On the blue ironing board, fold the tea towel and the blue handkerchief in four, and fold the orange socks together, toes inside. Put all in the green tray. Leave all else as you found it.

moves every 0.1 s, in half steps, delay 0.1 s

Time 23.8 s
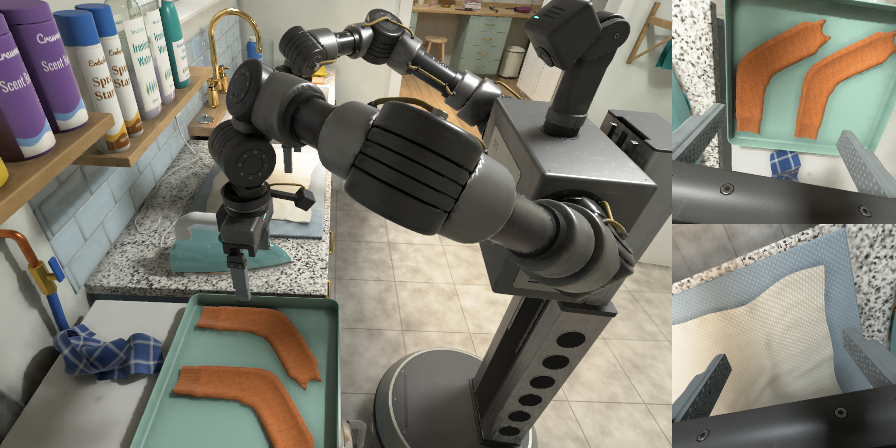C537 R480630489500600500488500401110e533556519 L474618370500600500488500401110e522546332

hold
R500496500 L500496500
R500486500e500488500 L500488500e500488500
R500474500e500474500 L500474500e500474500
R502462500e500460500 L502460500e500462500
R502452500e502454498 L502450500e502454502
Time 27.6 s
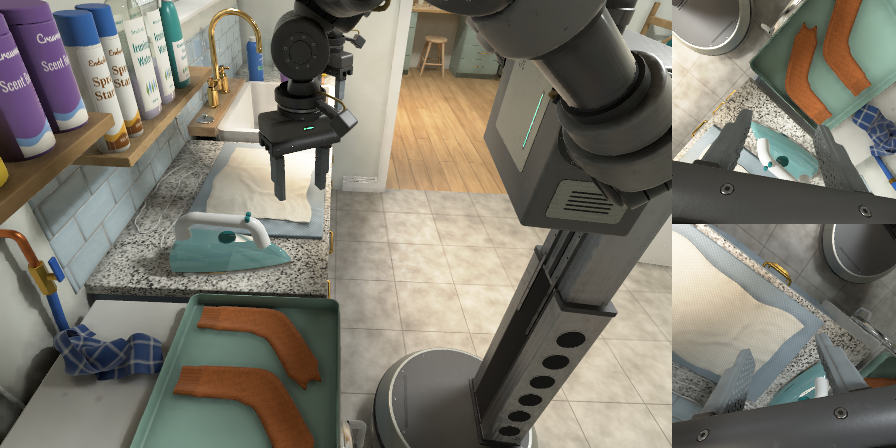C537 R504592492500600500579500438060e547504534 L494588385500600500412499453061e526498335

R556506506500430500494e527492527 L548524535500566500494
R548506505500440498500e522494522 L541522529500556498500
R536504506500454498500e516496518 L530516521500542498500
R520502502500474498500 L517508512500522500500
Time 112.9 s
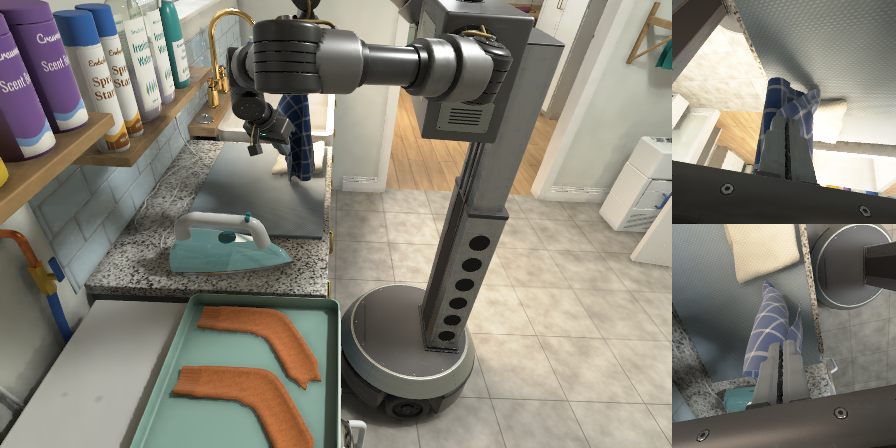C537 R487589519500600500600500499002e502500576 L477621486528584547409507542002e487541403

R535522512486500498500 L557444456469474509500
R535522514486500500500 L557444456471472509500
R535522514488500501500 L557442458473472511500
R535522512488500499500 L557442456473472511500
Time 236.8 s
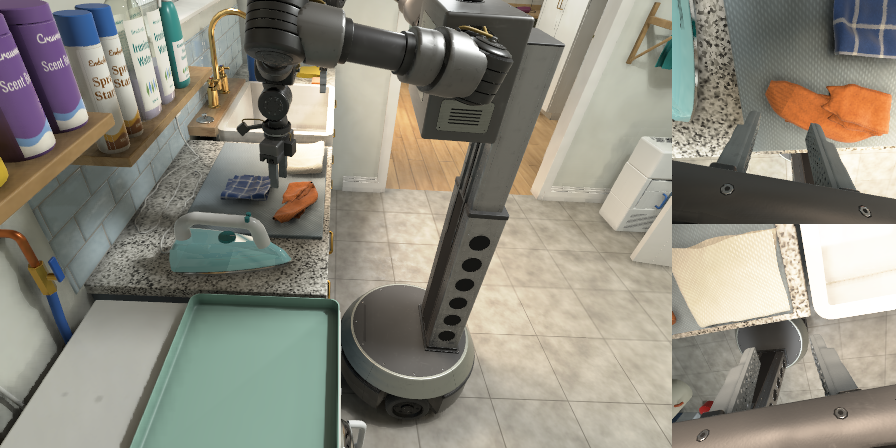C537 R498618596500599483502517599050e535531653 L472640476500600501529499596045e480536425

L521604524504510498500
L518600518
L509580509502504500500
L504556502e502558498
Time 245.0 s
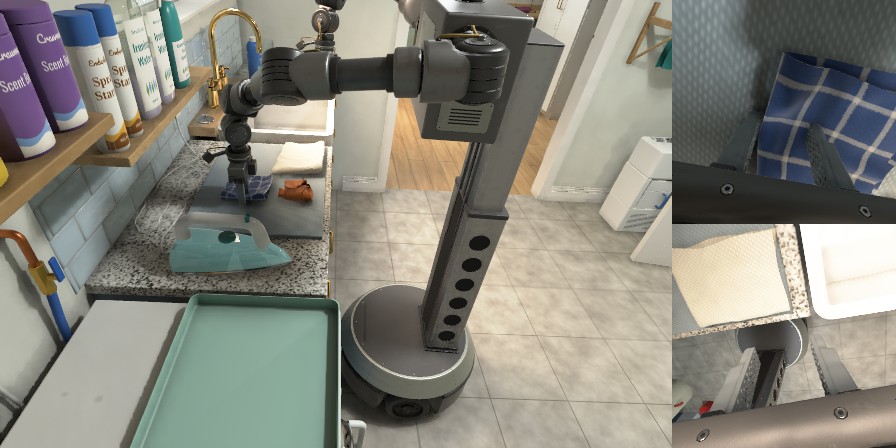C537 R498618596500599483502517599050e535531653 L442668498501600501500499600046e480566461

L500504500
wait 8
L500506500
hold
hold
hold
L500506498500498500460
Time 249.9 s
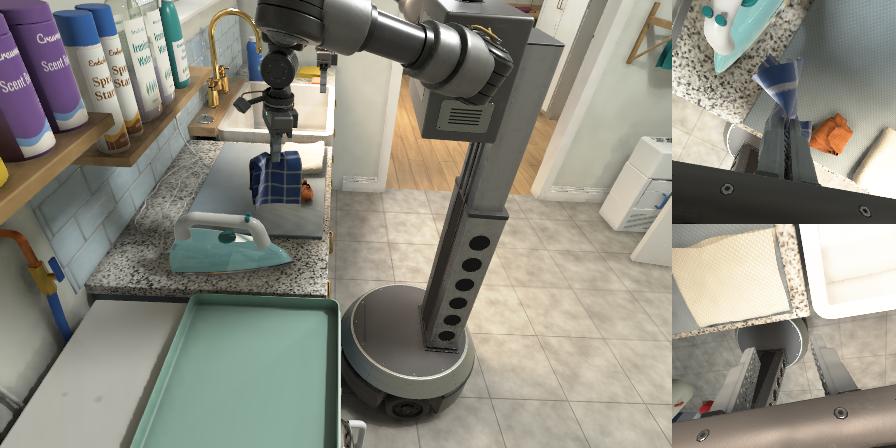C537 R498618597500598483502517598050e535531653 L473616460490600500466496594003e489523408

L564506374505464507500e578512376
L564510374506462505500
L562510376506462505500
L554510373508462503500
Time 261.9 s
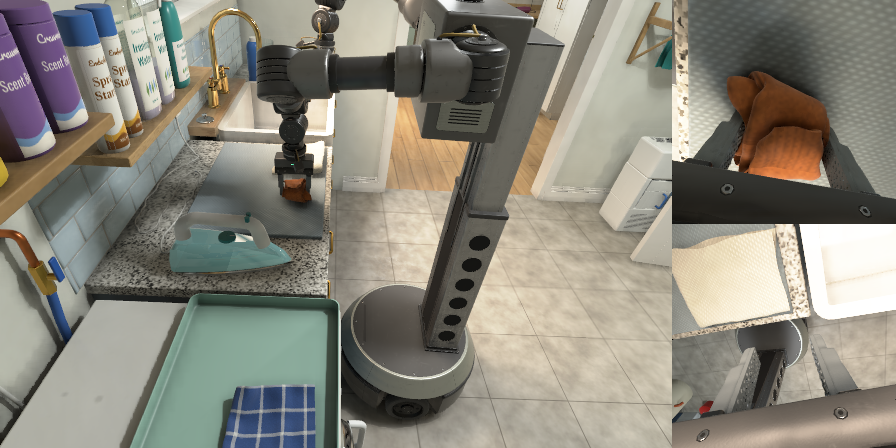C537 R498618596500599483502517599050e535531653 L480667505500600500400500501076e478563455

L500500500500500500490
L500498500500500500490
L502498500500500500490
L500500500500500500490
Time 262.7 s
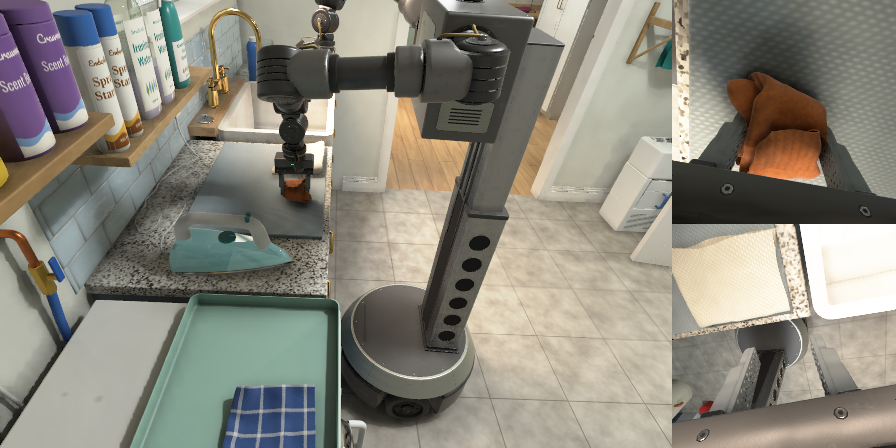C537 R498618596500599483502517599050e535531653 L480667505500600500400500501064e478563455

L500500500500500500490
L500500500500500500490
L500500498500500500490
L502500498500500500490
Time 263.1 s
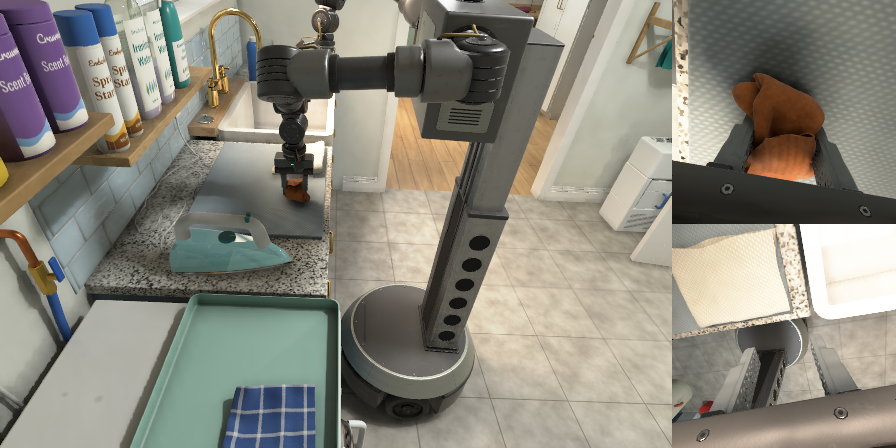C537 R498618596500599483502517599050e535531653 L480667505500600500400500501044e478563455

L500500500500500500490
L500500500500500500490
L500500500500500500490
hold
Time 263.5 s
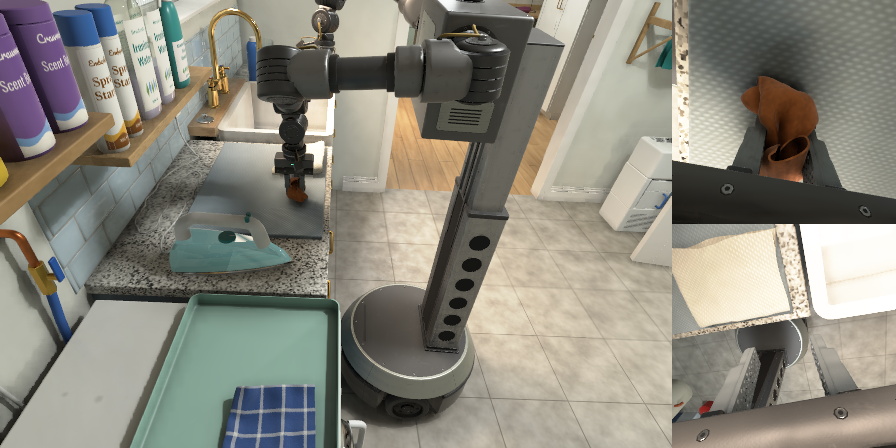C537 R498618596500599483502517599050e535531653 L480667505500600500400500501026e478563455

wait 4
L500500500500500500493
hold
hold
hold
L500500500500500502490
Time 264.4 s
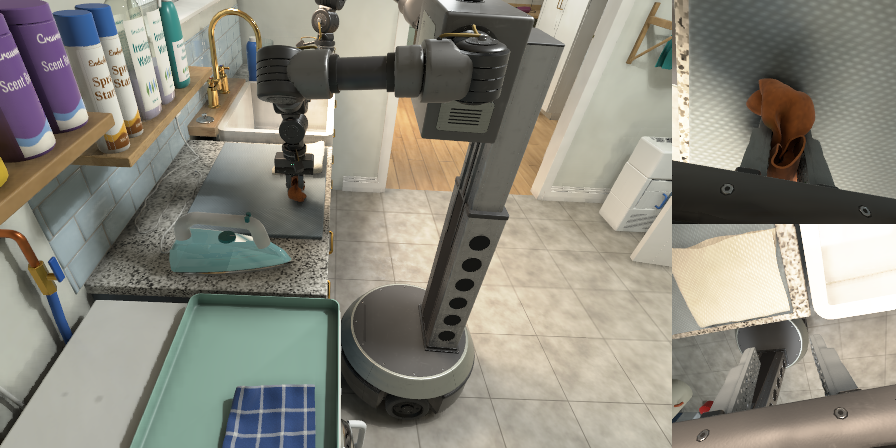C537 R498618596500599483502517599050e535531653 L480667505500600500400500501021e478563455

L500500500500500502490
L500500500500500500503
hold
hold
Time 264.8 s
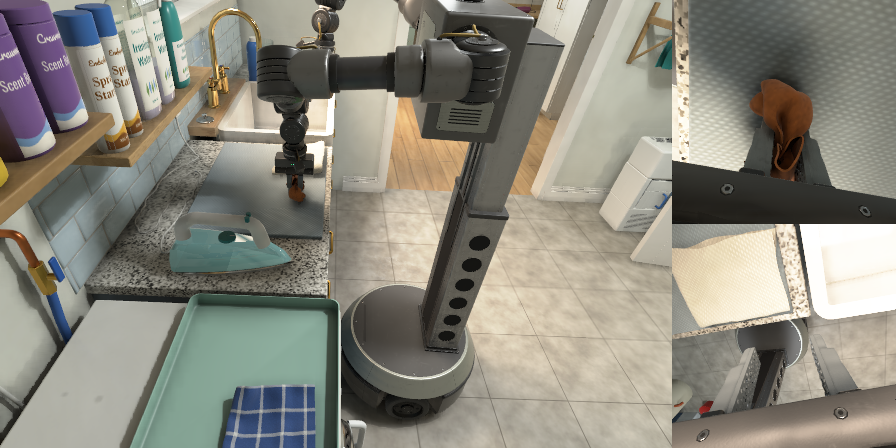C537 R498618596500599483502517599050e535531653 L480667505500600500400500501018e478563455

hold
hold
L501474492
L500442482
L499408468
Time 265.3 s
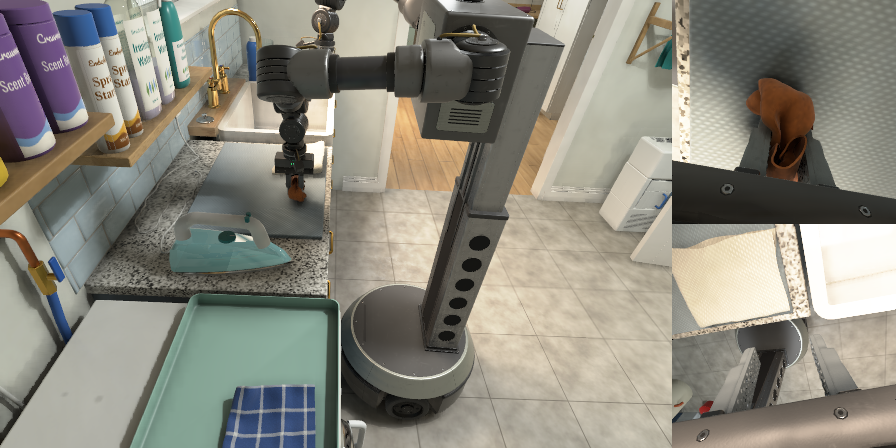C537 R498618596500599483502517599050e535531653 L480666505500600500400500501022e478562454

L503390458e496410447
L503384440
L504392422
L505412398
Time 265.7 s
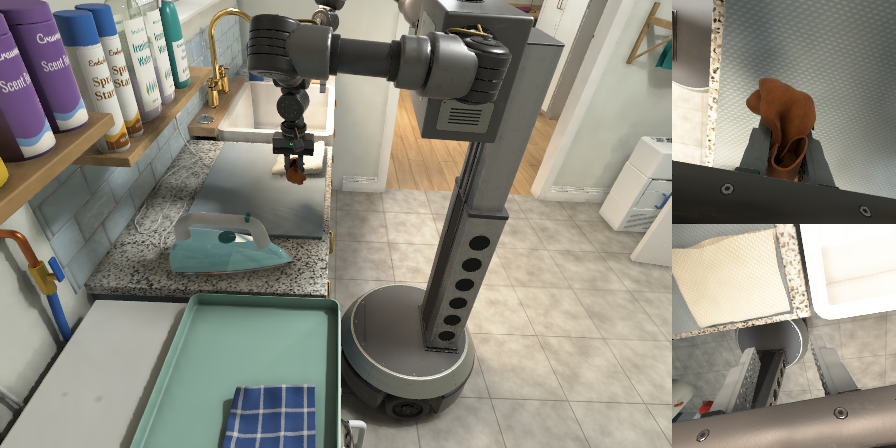C537 R498618596500599483502517598050e535531653 L480646497499600501400499501022e477546444

L507436382
L508454370e534456373
L509464366
L507470366498504498500
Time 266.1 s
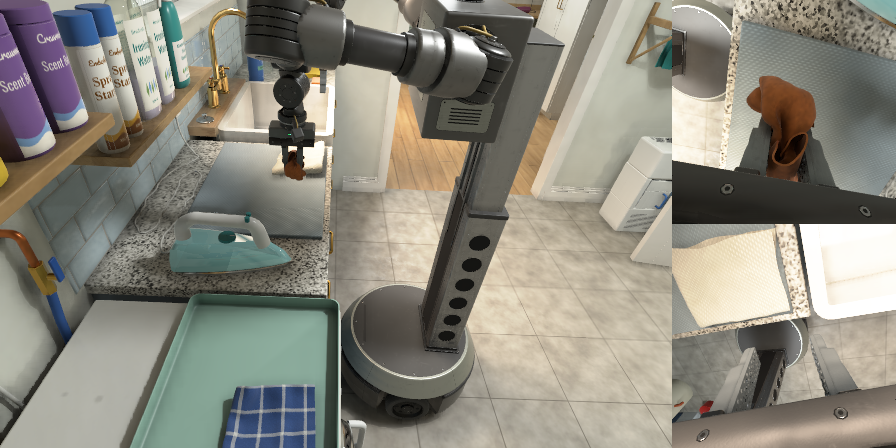C537 R498618596500599483502517598050e535531654 L481631475499600501400499501022e482534420

L503474365498510498500
L494478367500522500500
L486484366500534500500e577494386
L476492367498546500500e575496402
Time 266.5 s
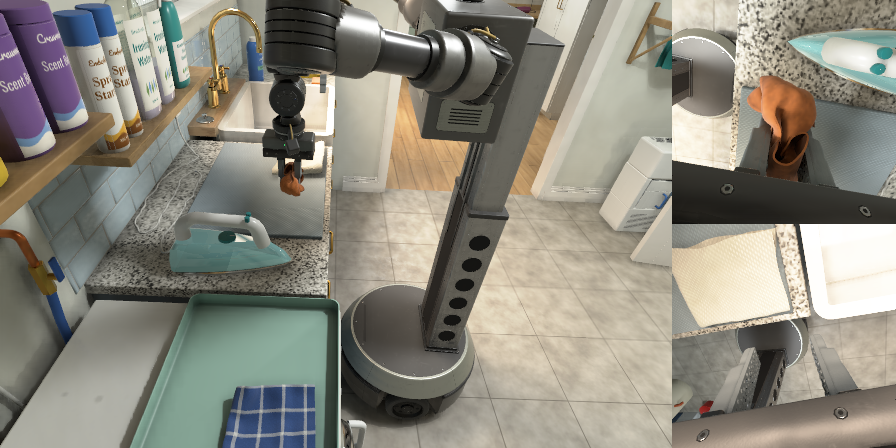C537 R498618596500599483502517598050e535531654 L481625448500600501400500509022e495531393

L468496368498558500500
L460500371498568500500
L454504372498576500500
L449506374498580502500e543508460
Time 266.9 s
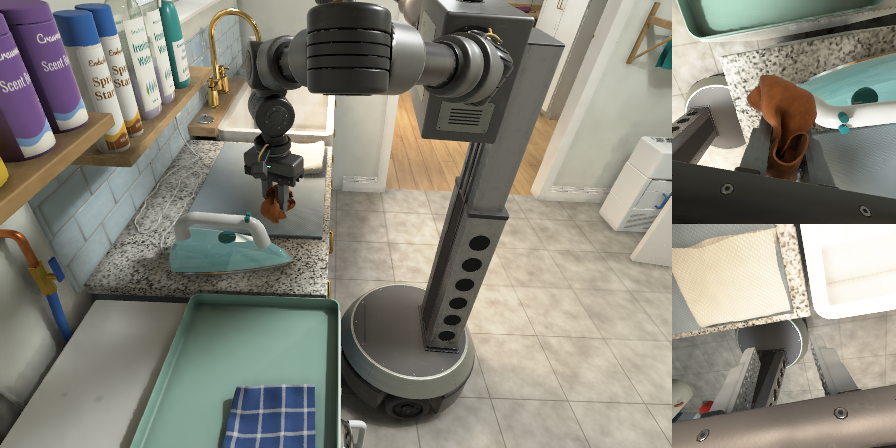C537 R498618596500599483502517598050e535531654 L476624421500600501411500545022e509532375

L450508372500582502500e533504471
L449508374500578502500
L452512372498576504500
L451520374497570506500e505526490
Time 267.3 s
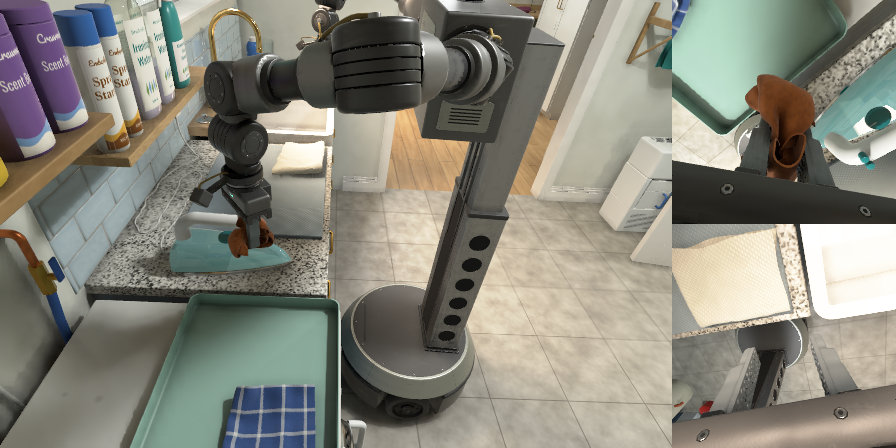C537 R498618596500599483502517599050e535531654 L466626395500600501448499585022e516534369

L455530374497562506500e501538492
L459542375497550508500e497550494
L463552379497538512500e497558494
L470564384496524514500e494562497
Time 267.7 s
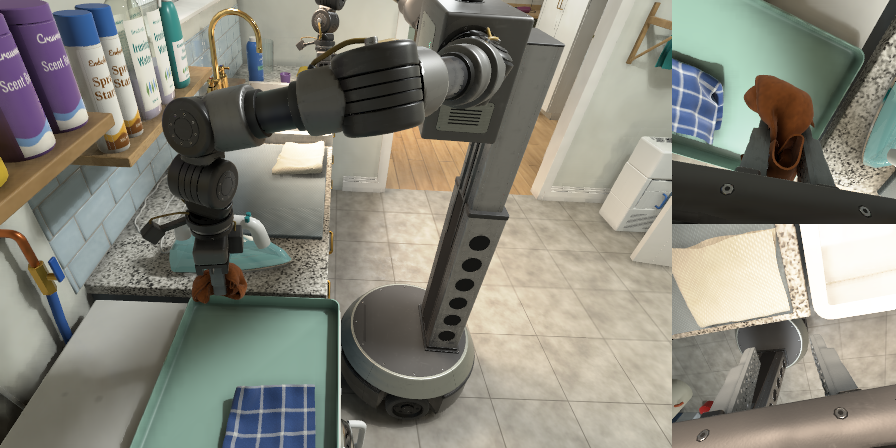C537 R498618596500599483502517599050e535531654 L457631370497600501488498599022e517541367

L474574389496514516500
L475580393496508518500
L477582399498504518500
L481576415498500516500
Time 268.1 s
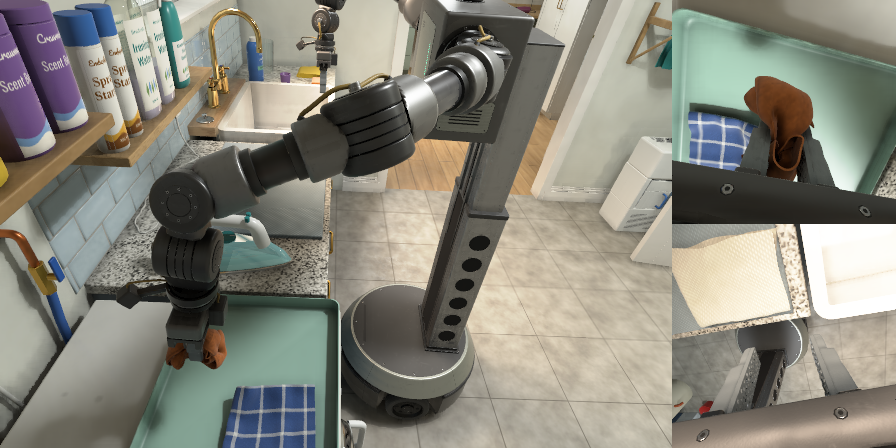C537 R498618596500599483502517599050e535531654 L452645347488599501501499600022e514553368

L485572438499500512500
L490568467499500508500
L494568485
L494564497498500504500
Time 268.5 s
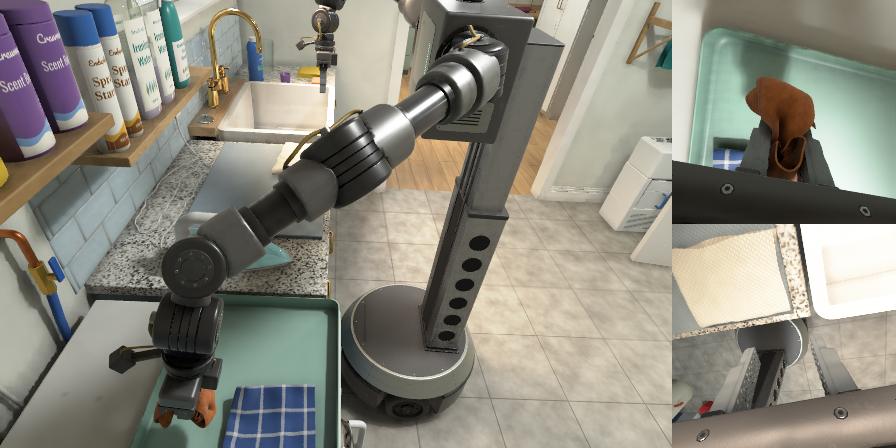C537 R498618596500599483502517599050e535531654 L450660333480598501501499600022e509569374

L496558502
L498536502
L498516502500500500500
hold
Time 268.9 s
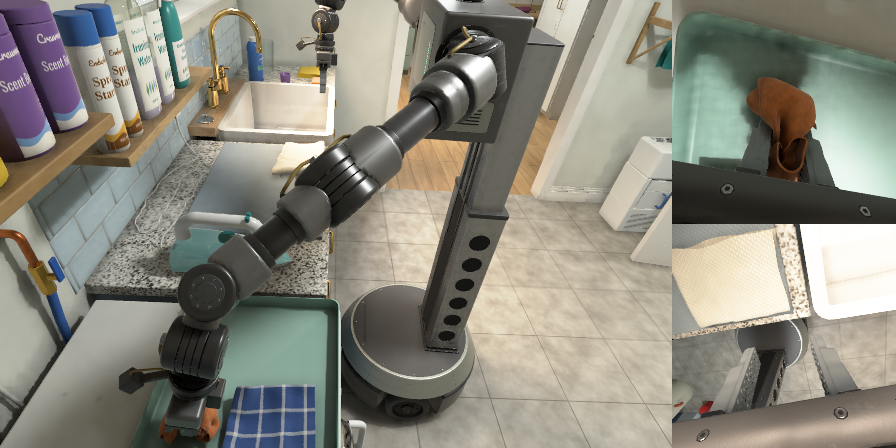C537 R498618596500599483502517599050e535531653 L450671332479598500501500600022e507581380

hold
hold
hold
hold
L500502500500500500521
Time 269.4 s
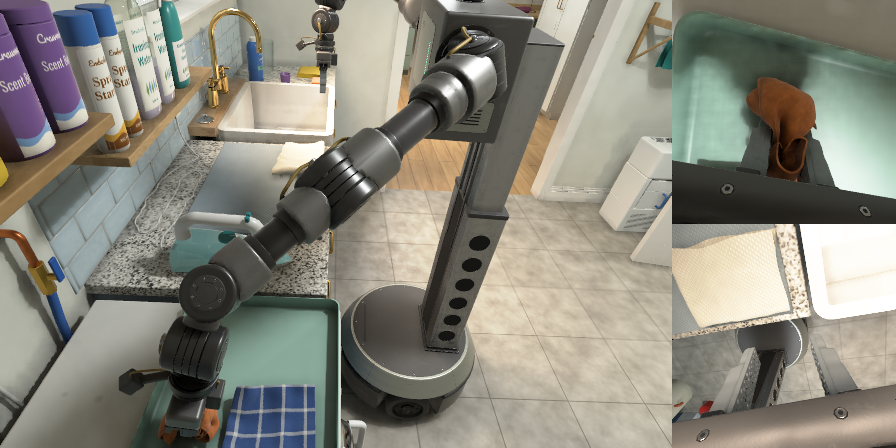C537 R498618596500599483502517599050e535531653 L449671332479598500501500600022e507582381

L500502502500500500540
L500502502500500500540
L500502500500500500540
L500502500500500500536
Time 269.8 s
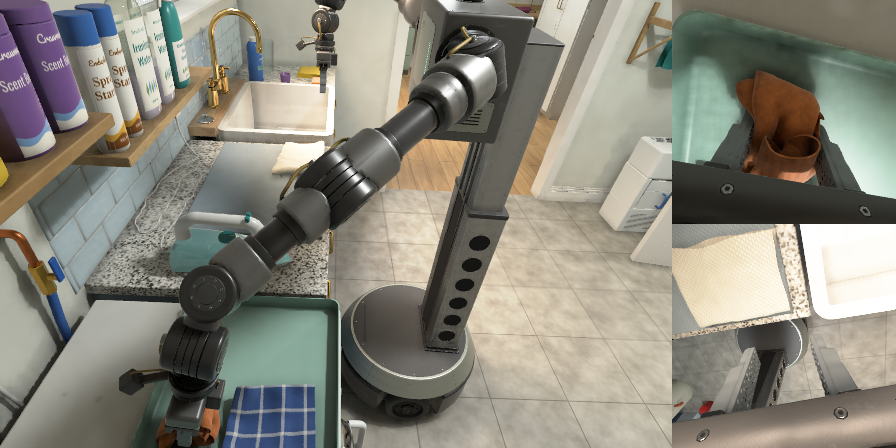C537 R498618596500599483502517599050e535531653 L449672332479598500501500600059e506583381

L500498500
L500472500
L502442500
L504416500
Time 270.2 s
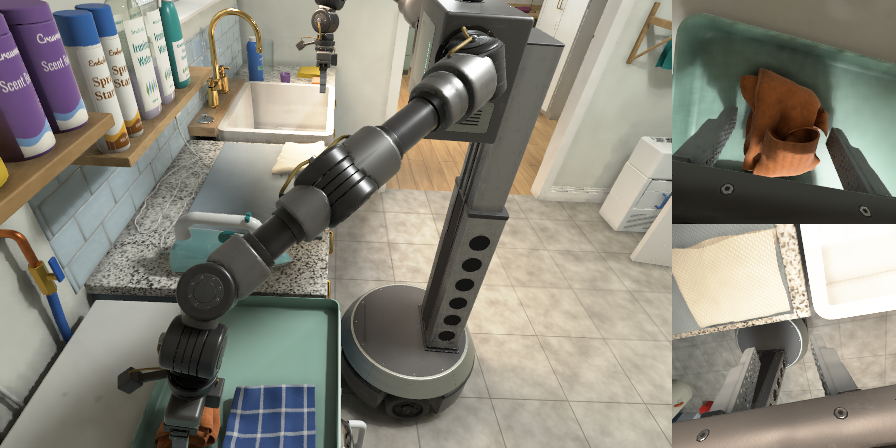C537 R498618596500599483502517599050e535531653 L449669332479598500501500600088e507581380

L508402503
L510394505
L513394509
L514410516
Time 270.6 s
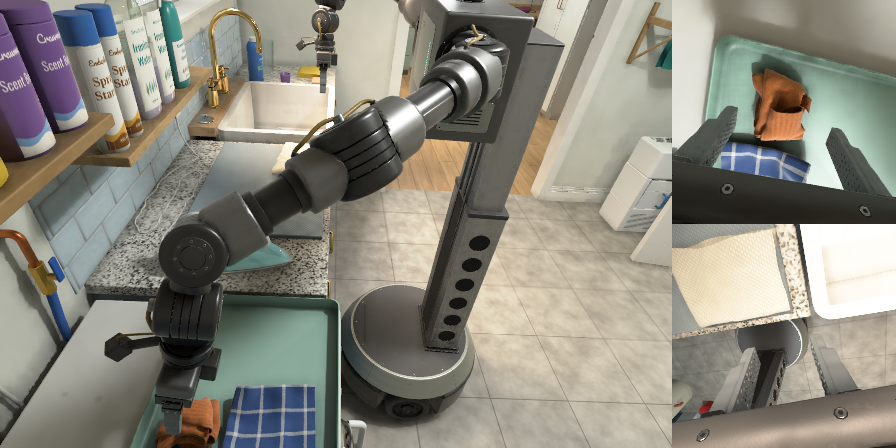C537 R498618596500599483502517599050e535531653 L450649333479598500501500600088e512562370

L514430518
L511460511
L506486505
hold
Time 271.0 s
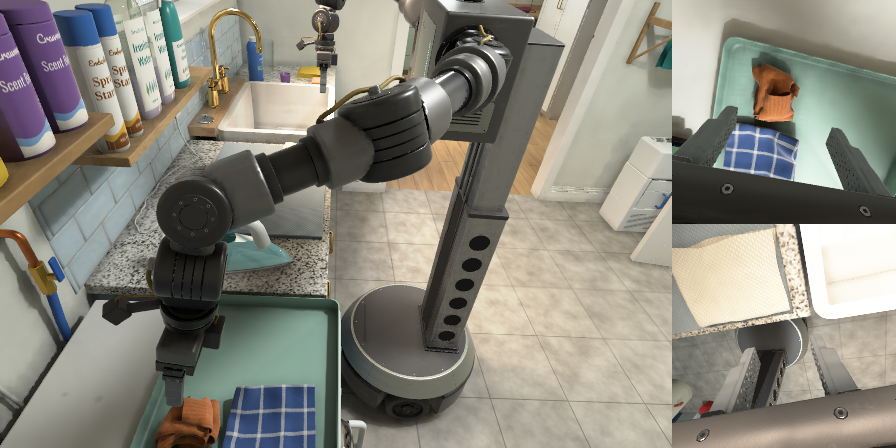C537 R498618596500599483502517599050e535531653 L453637335479598500501500600088e520551364

hold
hold
L512486523
L523470549
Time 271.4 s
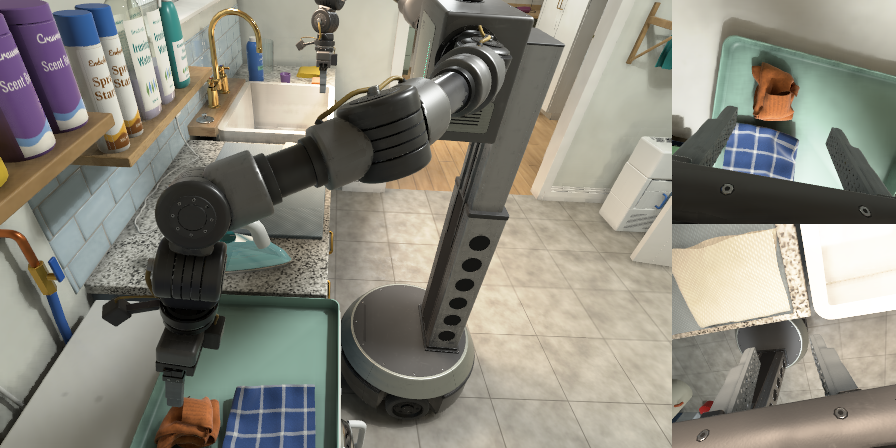C537 R498618596500599483502517599050e535531653 L453637336479598500501500600088e520551364

L538454579
L548444598
L552444612
L553452618e553486480
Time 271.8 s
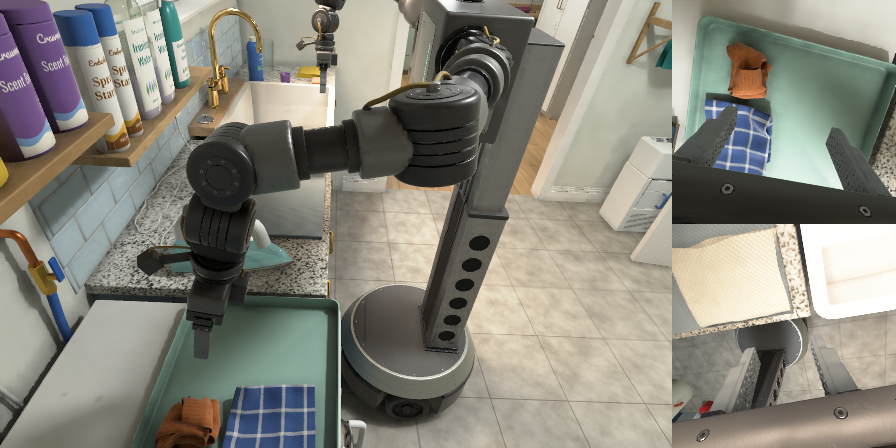C537 R498618596500599483502517599050e535531653 L461628352479598500501500600088e533548357

L555466621
L557478623
L559486625
L559490625
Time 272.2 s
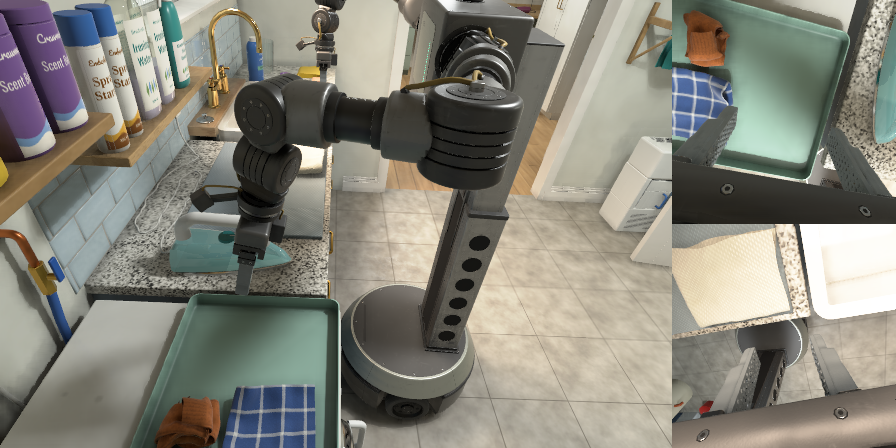C537 R498618596500599483502517599050e535531653 L472621377479598499501501600088e541546354

L555494627
L548496630e449470523
L536498635e423452538
L525496638e399440561
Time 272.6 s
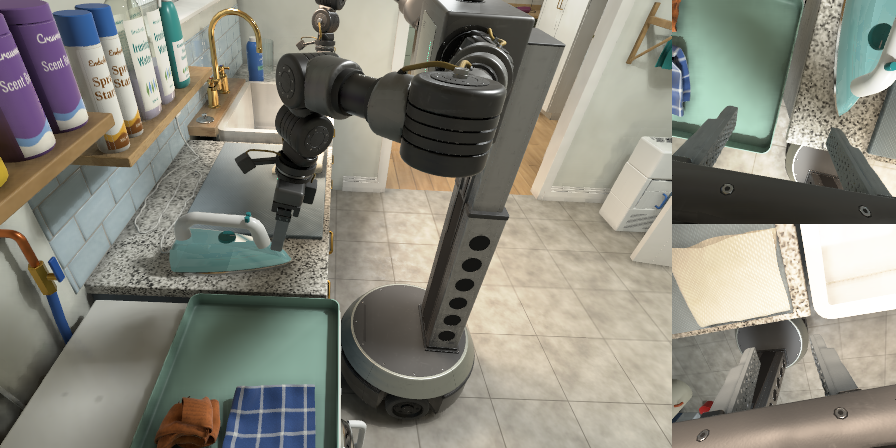C537 R498618596500599483502517599050e535531653 L482620402478598499501501600088e536544356

L513498640e380434586
L503500641e374436605
L495500642e374450625
L493502642502504498500e385466634
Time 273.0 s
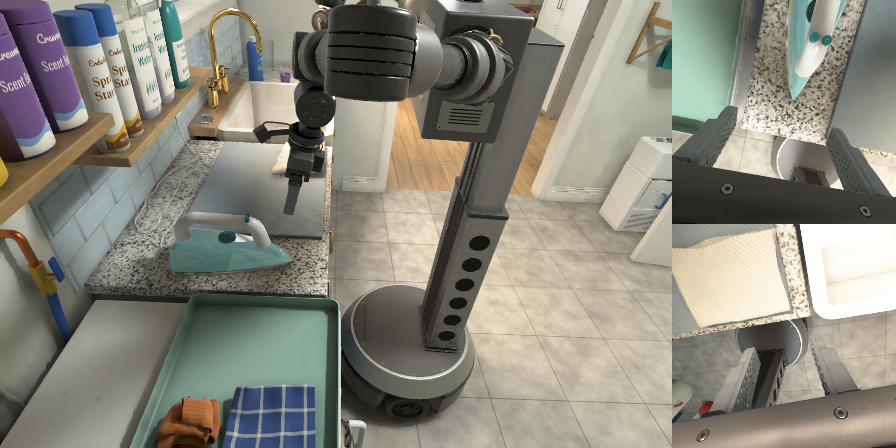C537 R498618596500599483502517599050e535531653 L484619430479598500501501600088e514531372

L495506640502512498500e401478634
L495510638502522496500e420490628
L495518636504536496500e435508618
L497524636504550496487e445522603
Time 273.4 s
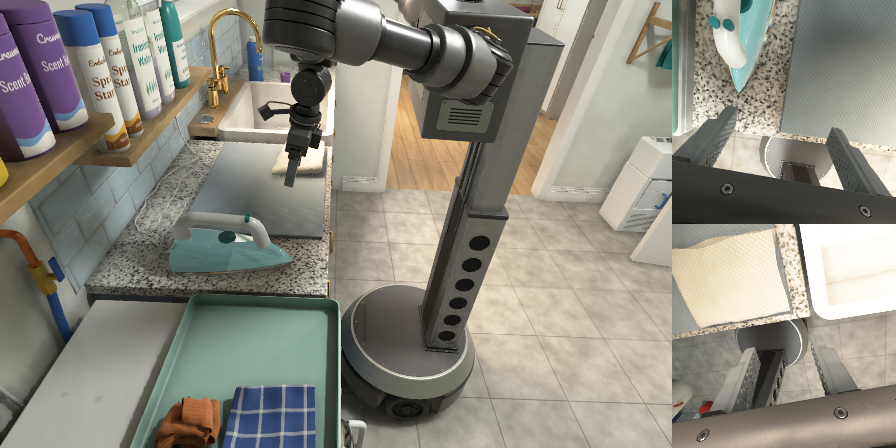C537 R498618596500599483502517599050e535531653 L483621458481598503512500599088e493526399

L498530633506562497500e456532592
L498534633508570497500
L498536633510574499500
L498534633512574503488
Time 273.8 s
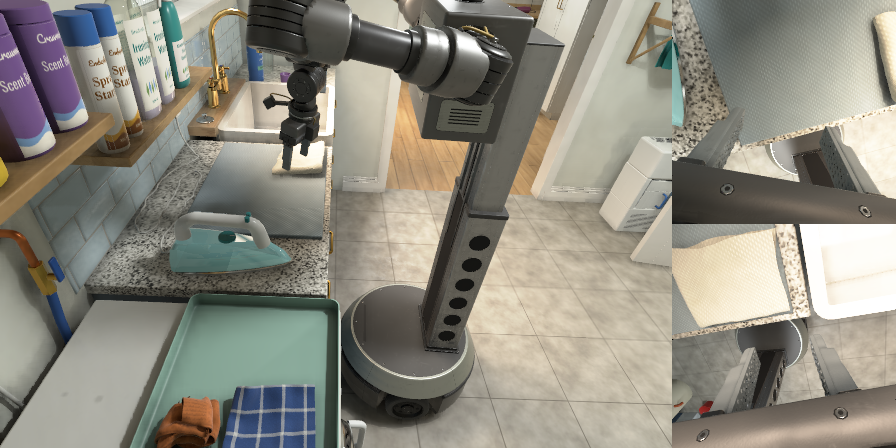C537 R498618596500599483502517599050e535531653 L482627485487598514552495585075e483532419

L498534633513574505500
L498536633515574508500e484548575
L496536632517572512500e489546579
L496536630517572514487e494542578
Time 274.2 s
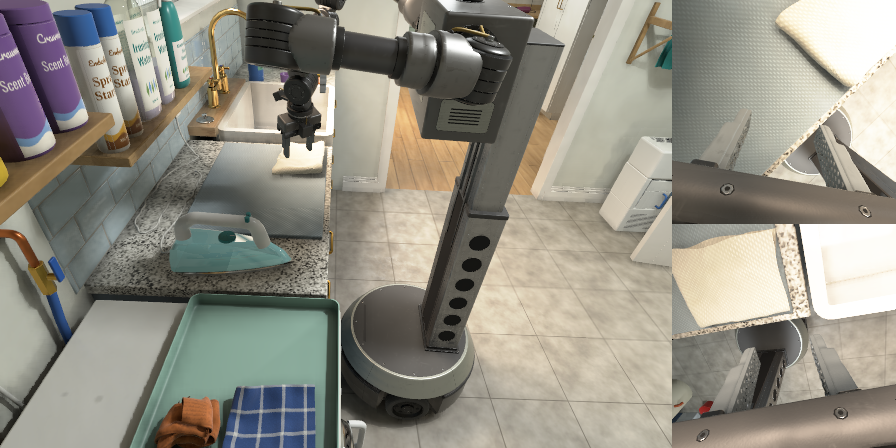C537 R498618596500599483502517599050e535531653 L482634512494596527587492548063e478542436

L497532620517566514500
L497526602517556514500
L496520574513540511500
L495512544509524509500
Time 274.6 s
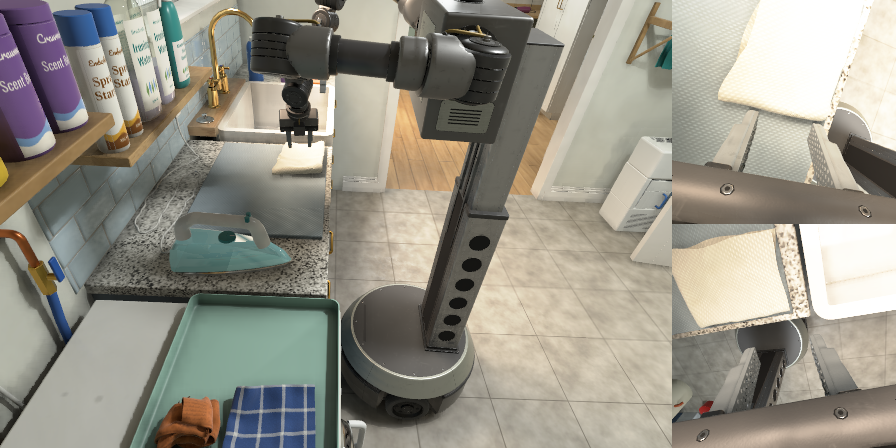C537 R498618597500599483502517599050e535531653 L482640535500592538600497506050e477550451

L496506518506512505500
hold
hold
hold
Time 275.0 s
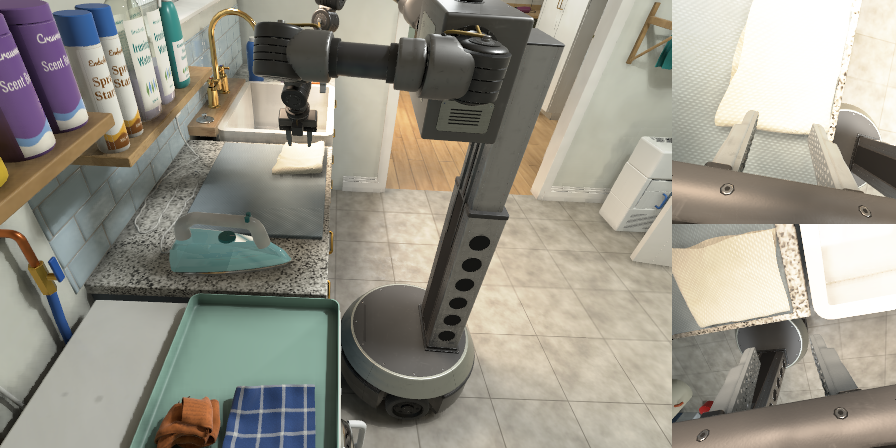C537 R498618596500599483502517599050e535531653 L481641539501591541600500498050e478552454

L500500500
L500512502492496499500
L496536504480492498500
L495564506468488499500
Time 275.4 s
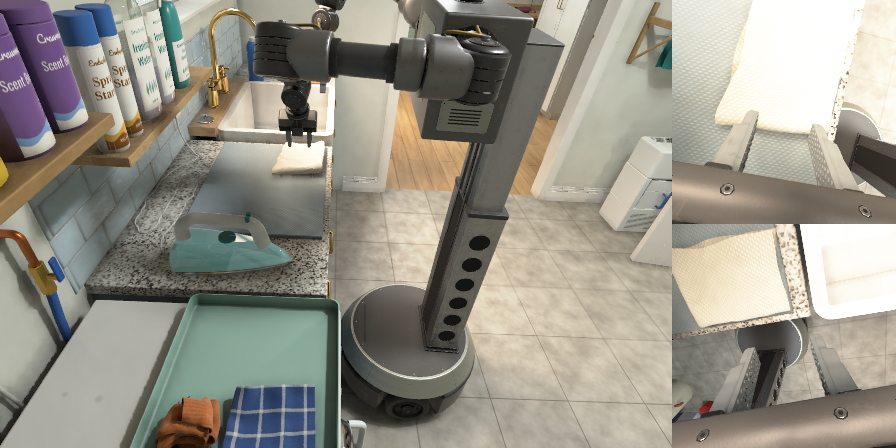C537 R498618596500599483502517599050e535531653 L481643539500592538600499500050e478552456

L493586509460486500500
L495584508466486500500
L498570504480492502500
L498550498492496501500
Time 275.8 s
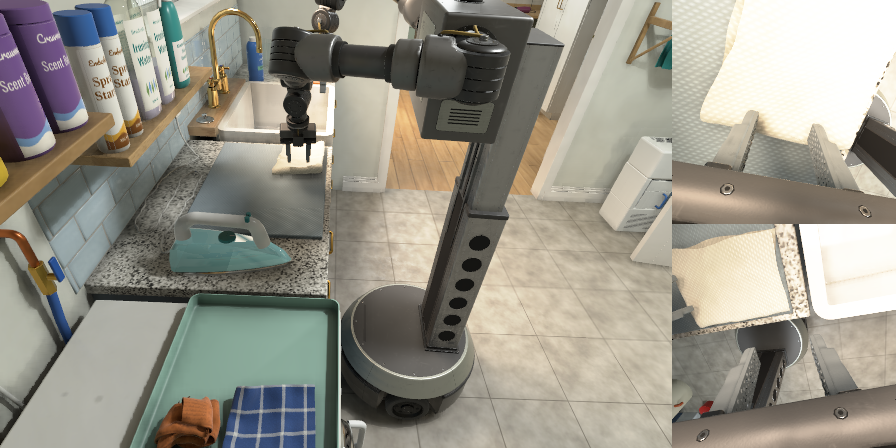C537 R498618597500599483502517598050e535531653 L480659541499599515600499509050e483559475

L500536496
L498522498
hold
L500506500
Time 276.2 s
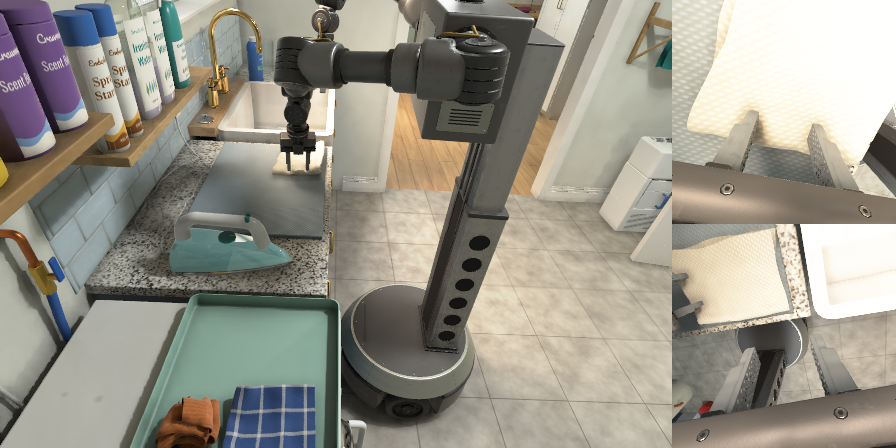C537 R498618596500599483502517599050e535531653 L480665541499599514599500510049e485564479

hold
hold
L500504500500500500490
L500504500500500500490
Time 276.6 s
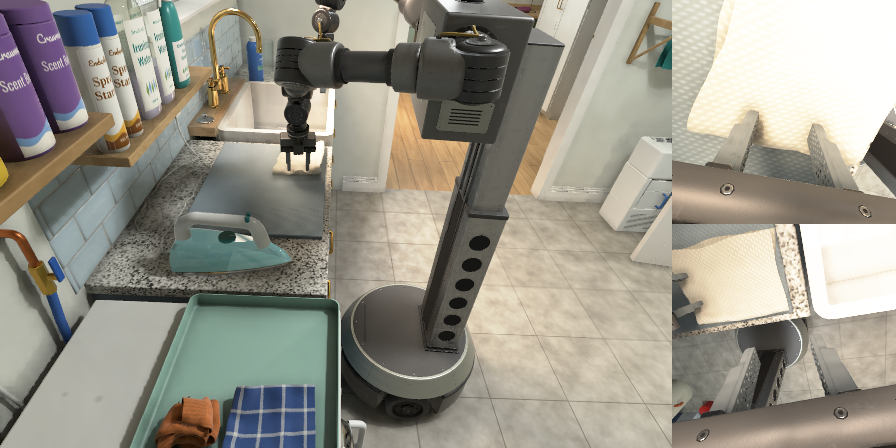C537 R498618596500599483502517599050e535531653 L480665541499599514599500510049e485564479

L500504500500502500490
L500504500500502500490
L500504500500500500490
L500504498500500500490
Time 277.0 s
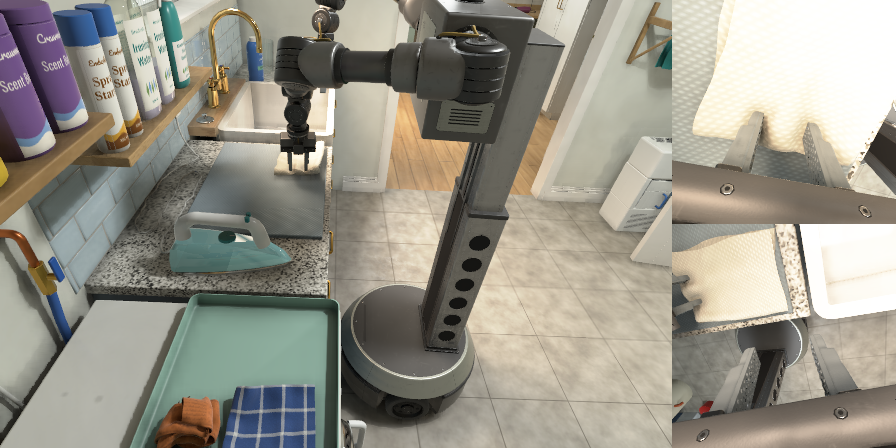C537 R498618596500599483502517599050e535531653 L480665541499599513600500510035e485564479

L500504498500500500490
L500504500500500500490
L500504500500500500490
L500504500500500500490
